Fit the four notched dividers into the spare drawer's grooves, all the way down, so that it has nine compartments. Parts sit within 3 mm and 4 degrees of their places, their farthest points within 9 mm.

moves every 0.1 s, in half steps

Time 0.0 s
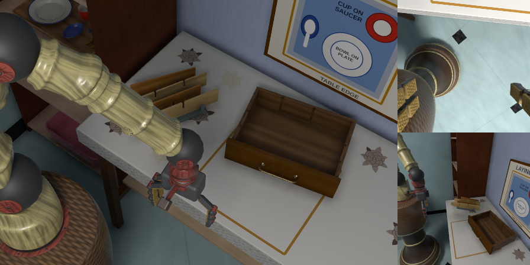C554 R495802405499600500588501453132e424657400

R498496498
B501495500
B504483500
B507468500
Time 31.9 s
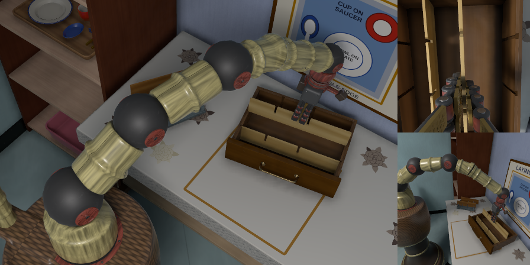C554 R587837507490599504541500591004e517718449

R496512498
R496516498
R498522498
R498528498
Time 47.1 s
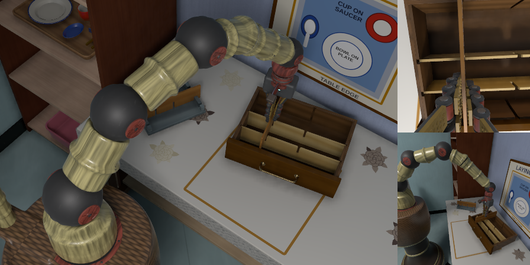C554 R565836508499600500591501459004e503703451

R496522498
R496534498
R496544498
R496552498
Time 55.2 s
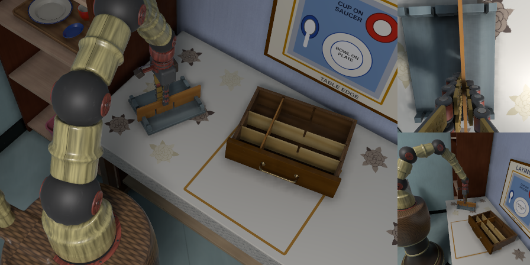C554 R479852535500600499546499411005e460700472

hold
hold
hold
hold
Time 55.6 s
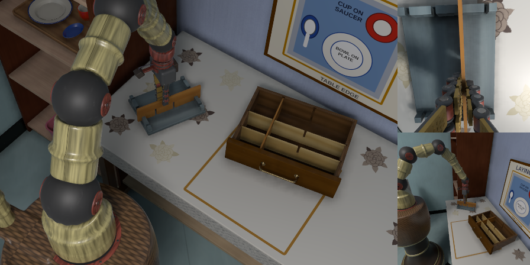C554 R479852535500600499546499411004e460700472

R500488498
R500478498
R502458498
R506442494502498502500
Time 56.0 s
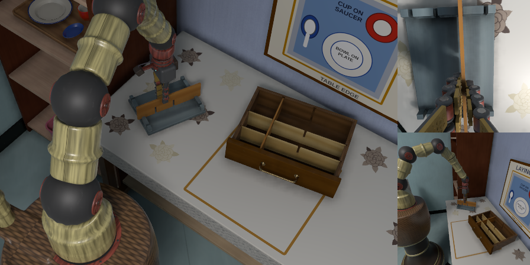C554 R479849535500600499546499411004e459698471

R518424489
R531416485502496502500
R553418480500492500500
R573430473498488500500
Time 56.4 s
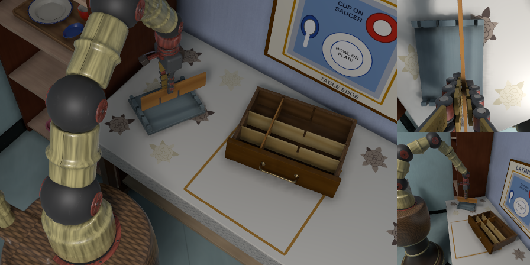C554 R485833533499600501549501413004e461688462

R589444466498486500500
R597456464500484500500
R600464462500484498500
R600470462500484498500
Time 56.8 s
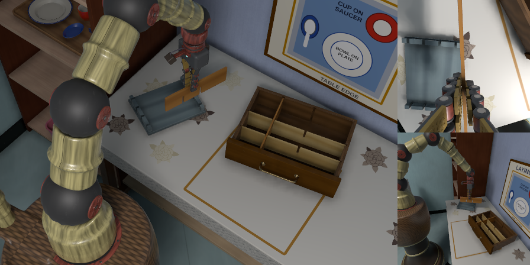C554 R504824526499600501558501419004e469684455

R600474462500482498500
R602478462500482498500
R604482462500482498500
R604486462500482498500
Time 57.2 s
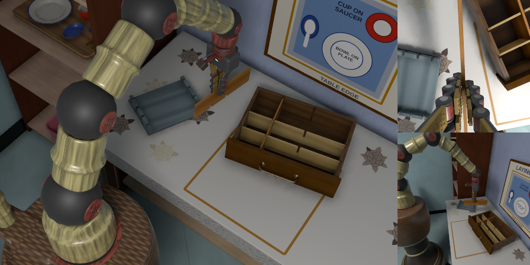C554 R525820519499600501568501427004e478684451

R604486462500480498500
R602488460500480498500
R602490460500482498500
R602494462500482498500
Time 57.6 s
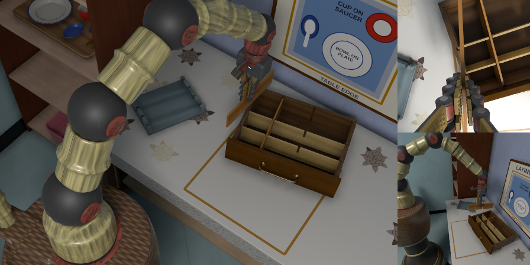C554 R544818512499600501577502436004e489687447

R602494462498482498500
R600498462498482498500
R600500462500482498500
R598504460500482498500
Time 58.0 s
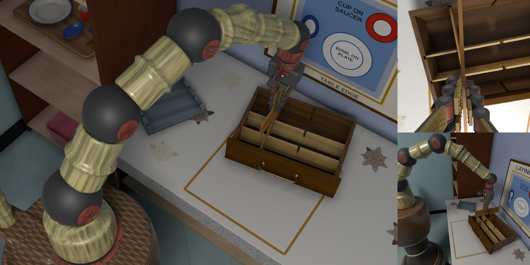C554 R568818504498600500585501448004e500693445

R596512462500482498500
R589522466500484498500
R569534473500488498500
R547540482500492496500
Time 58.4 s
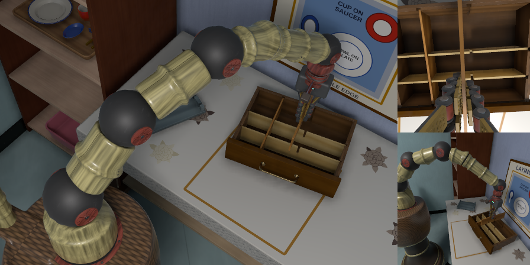C554 R587823497498600500591502458004e512703443

R522534489
R506520498
R498506500
hold
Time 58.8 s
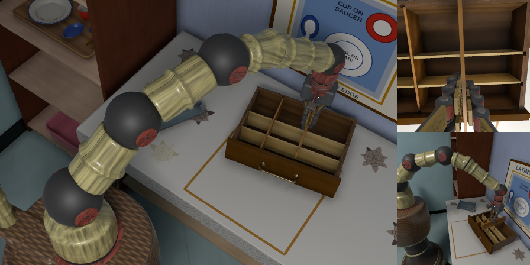C554 R590829496500600500591500459004e514707444

hold
hold
hold
R494496500
R492496500
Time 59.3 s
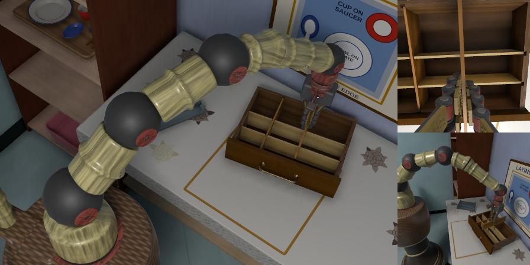C554 R590829496500600500591500459004e514707444

hold
hold
hold
R498502502
R498510504
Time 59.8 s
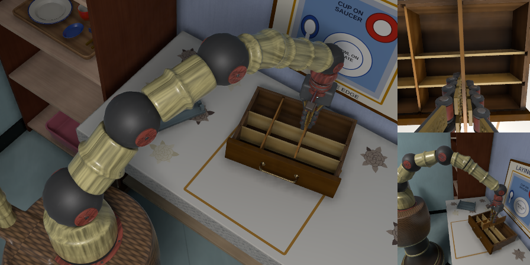C554 R590829496500600500591500459004e514708444

R496516502
R496518500
R496516498
R496514498
